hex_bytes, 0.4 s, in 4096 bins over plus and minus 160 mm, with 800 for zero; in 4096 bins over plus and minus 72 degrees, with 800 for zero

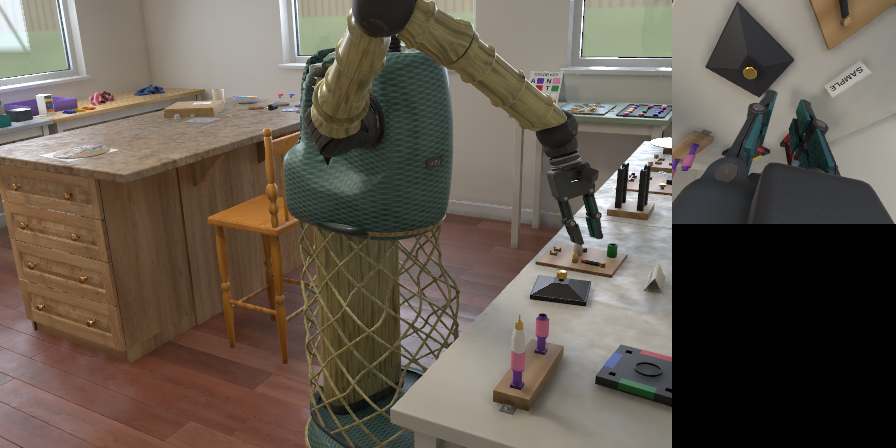R 512 515 1402, 25 94 -21, 97 -24 6, 30. Base. Camera 655, -2 32 95, 100 5 0

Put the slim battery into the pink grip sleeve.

B5E9FE88B7BE79248CBC6800800800
